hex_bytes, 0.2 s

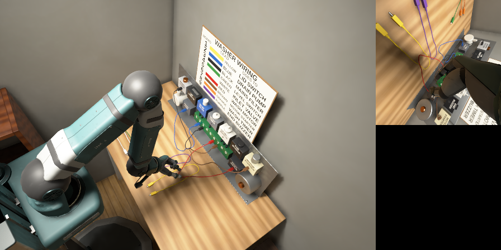R 28 981 474, 79 58 -19, -3 35 94, 15, tips 15 26 124, 15 68 125, 6 44 74. Base. Camera 1134, 6 80 59, 100 -7 0

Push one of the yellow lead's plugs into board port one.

9268656B37408F1AA0D92800800800800800800800800800800800800
